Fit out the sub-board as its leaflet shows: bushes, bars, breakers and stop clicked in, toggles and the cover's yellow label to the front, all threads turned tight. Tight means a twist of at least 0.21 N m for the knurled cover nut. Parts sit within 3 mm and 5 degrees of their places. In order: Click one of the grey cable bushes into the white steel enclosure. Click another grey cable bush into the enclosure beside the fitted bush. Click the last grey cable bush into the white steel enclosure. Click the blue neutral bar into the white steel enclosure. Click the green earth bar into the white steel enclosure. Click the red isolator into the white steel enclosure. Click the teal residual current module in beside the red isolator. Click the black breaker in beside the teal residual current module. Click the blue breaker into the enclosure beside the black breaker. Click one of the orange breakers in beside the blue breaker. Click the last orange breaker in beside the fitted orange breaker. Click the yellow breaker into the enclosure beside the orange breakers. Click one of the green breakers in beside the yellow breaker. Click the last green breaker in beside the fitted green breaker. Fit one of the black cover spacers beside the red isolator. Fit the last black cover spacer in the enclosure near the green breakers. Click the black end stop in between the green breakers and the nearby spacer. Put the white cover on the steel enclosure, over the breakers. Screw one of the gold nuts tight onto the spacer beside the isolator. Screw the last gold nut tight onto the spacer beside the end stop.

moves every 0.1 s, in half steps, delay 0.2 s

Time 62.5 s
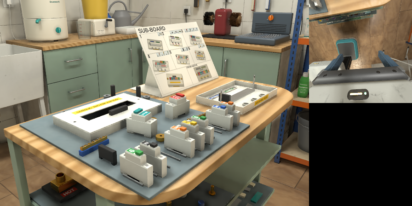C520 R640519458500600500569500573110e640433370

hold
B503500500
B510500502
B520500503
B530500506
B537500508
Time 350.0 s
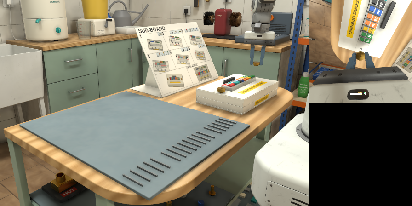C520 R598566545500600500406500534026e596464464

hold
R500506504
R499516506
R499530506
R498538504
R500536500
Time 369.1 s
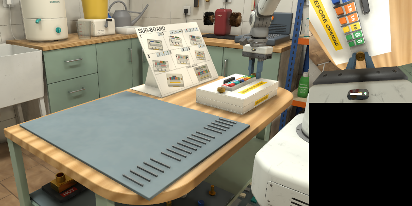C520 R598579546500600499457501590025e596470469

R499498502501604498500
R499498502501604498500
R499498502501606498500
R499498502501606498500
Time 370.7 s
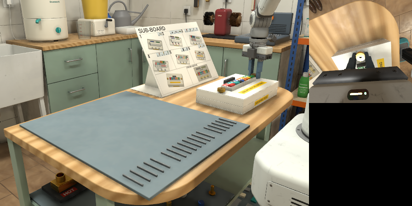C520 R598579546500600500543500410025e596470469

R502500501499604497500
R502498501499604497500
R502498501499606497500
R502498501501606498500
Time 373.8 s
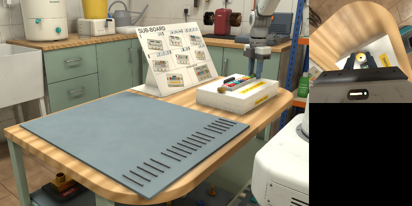C520 R598579546500600500546500411035e596470469

R500500500499396502500
R501500498499394502500
R502500501500394500500
R500500500500394500500
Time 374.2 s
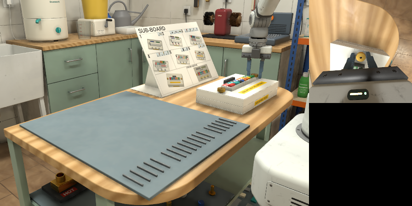C520 R598579546500600500595500470035e596470469

R500498500499394502500
R500498500499396502500
R500500500500396500500
R500500500500394500500
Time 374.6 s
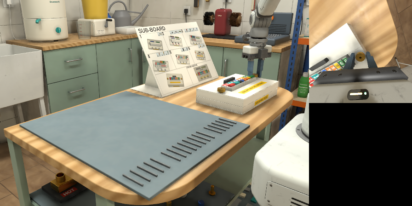C520 R598579546500600500584500555035e596470469

R500500500500394500500
R500500500500394500500
R500500500500394500500
R500500500500396500500
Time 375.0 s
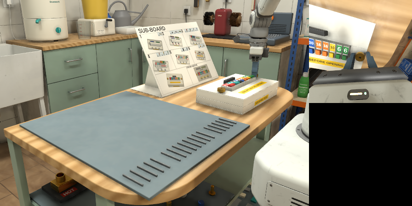C520 R598579546500600500520500598035e596470469

R501500498499396502500
R501498498499394502500
R500498500500394500500
R500500500500394500500
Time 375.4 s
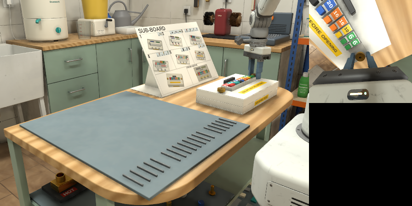C520 R598579546500600500445500584035e596470469

R500500500500394500500
R500500500500418500500
R500500500500460500500
hold
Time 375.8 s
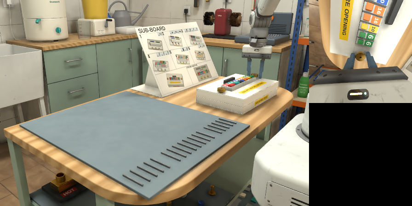C520 R598579546500600500404500526035e596470469

hold
R500498500500502500465
hold
R500500500500500500500
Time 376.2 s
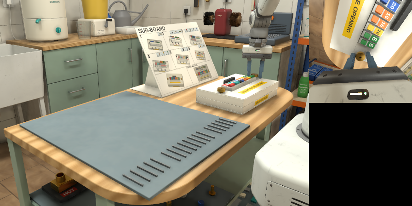C520 R598579546500600500402500522035e596470469

R500500500
R500500500500506500500
R500500500500544500500
R500500500500584500500
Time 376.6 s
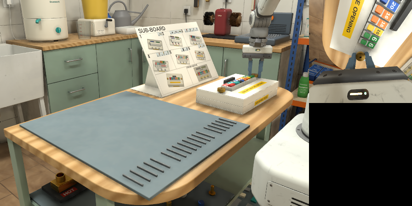C520 R598579546500600500403500524027e596470469

R500500500500602500500
R500500500500604500500
R500500500501606498500
R500500500501606498500
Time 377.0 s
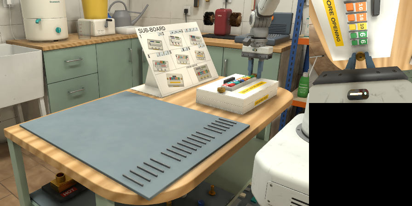C520 R598579546500600500433500574027e596470469

R499500502501606498500
R499500502501606498500
R499500502501606498500
R499500502501604498500
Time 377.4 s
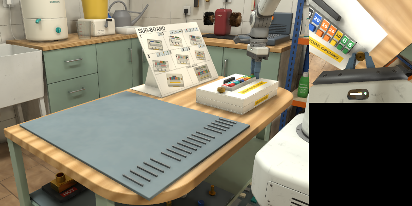C520 R598579546500600500505500600027e596470469

R499500502501604498500
R499500502501606498500
R499500502501606498500
R498500504501606498500
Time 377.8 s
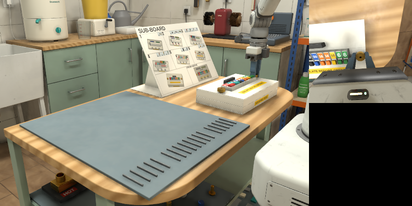C520 R598579546500600499580501560027e596470469

R500500504501606498500
R500500504502606496500
R501500503502606496500
R501500503502606496500
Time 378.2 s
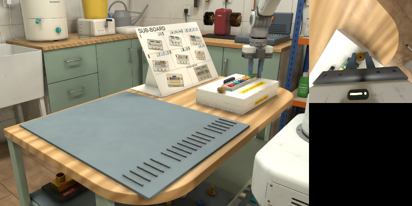C520 R598579546499600499600501495027e596471469

R501500503501606498500
R501500503501606498500
R501500503501606498500
R501500503501604498500
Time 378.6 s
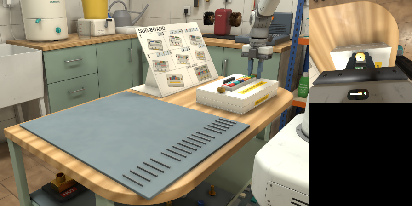C520 R598580546499600499567500426027e596470469

R501500503499604497500
R502500501499606497500
R502500501499608497500
R502500501499606497500
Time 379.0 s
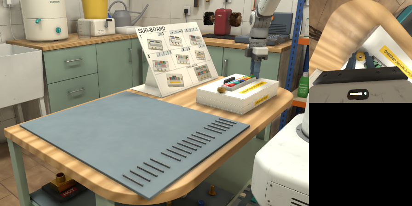C520 R598580546500600500486500401027e596470469

R502500501499606497500
R502500501499608497500
R502500501498608499500
R502500501498600499500
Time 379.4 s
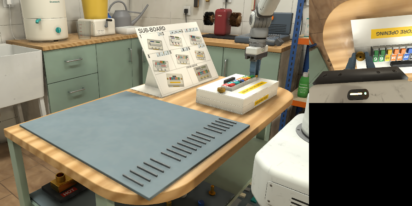C520 R598580546500600500420500440027e596470469

R500500500498562499500
R500500500498524499500
hold
hold
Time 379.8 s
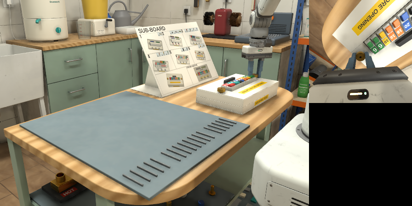C520 R598580546500600500401500484027e596470469

R500500500500500500510
R500500500500500500508
hold
hold
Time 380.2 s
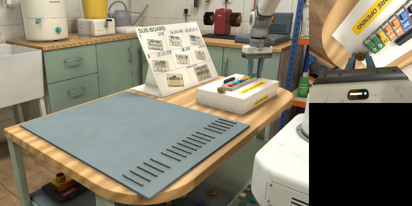C520 R598580546500600500401500484037e596470469

R500500500498492499500
R500500500500454500500
R500500500500412500500
R501500498500394500500
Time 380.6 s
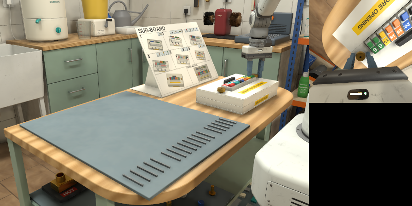C520 R598580546500600500405500470035e596471469

R501500498500390500500
R501500498499388502500
R501500498499388502500
R502500501500390500500
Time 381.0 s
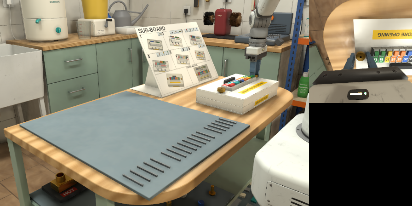C520 R598580546500600500456500410035e596470469

R499500502500390500500
R497500501500388500500
R500500500499388502500
R501500498497388501500
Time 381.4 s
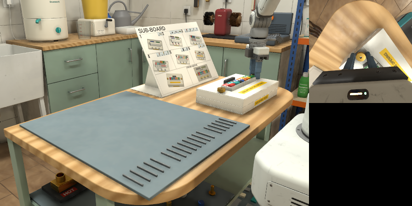C520 R598580546500600500526500403035e596470469

R500500500498390499500
R498500499500390500500
R498500499499388502500
R500500500499388502500
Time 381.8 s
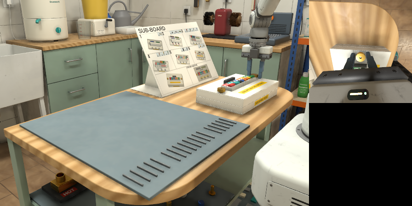C520 R598579546500600500588500453035e596470469

R502500501500390500500
R501500498500390500500
R500500500500388500500
R500500500500388500500
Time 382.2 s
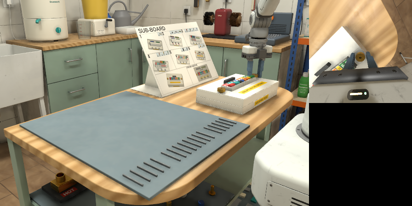C520 R598580546500600500590500543035e596470469

R500500500500396500500
R501500498498436499500
R500500500498476499500
hold
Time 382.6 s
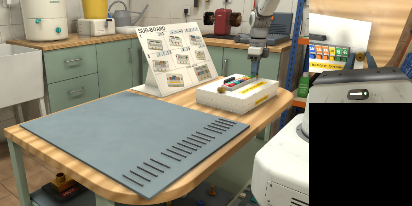C520 R598580546500600500542500591035e596470469

hold
hold
R500500500500500500465
hold
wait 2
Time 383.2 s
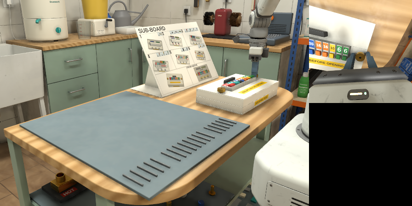C520 R598580546500600500540500592029e596470469

R502500501500514500500
R502500501502554501500
R502500501502590501500
R502500501501606498500
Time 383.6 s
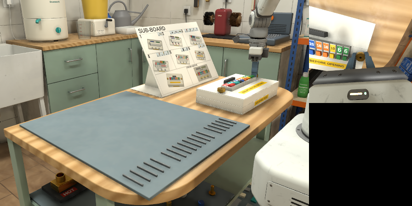C520 R598580546500600500548500588026e596470469

R502500501501608498500
R502500501501608498500
R500500500501608498500
R500500500501608498500
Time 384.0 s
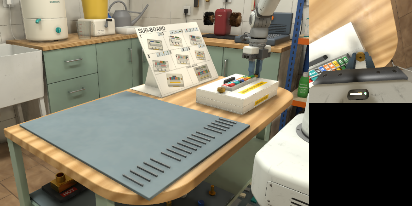C520 R598580546500600500592500538026e596470469

R500500500501608498500
R500500500501608498500
R500500500498602499500
R500500500498582499500
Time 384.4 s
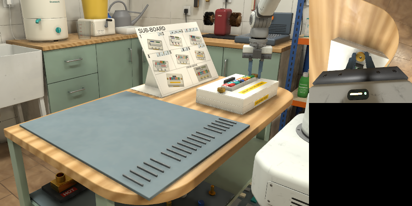C520 R598580546500600500587500451026e596470469

R500500500501558498500
R500500500501530498500
hold
hold
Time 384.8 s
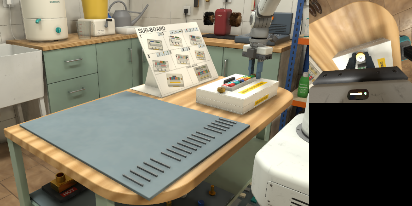C520 R598580546500600500550500414026e596470469

R499500502500518500500
R499500502500538500500
R499500502500546500500
R499500502500546500500
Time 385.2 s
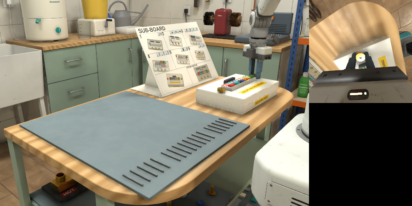C520 R598580546500600500545500411026e596470469

R499500502500544500500
R499500502500544500500
R499500502500546500500
R499500502500544500500
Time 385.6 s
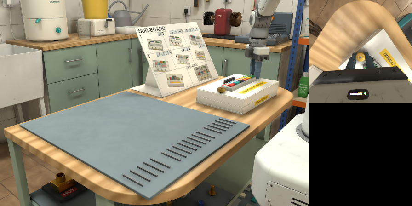C520 R598580546500600500514500401026e596470469

R499500502500528500500
hold
hold
R499500502500520500500
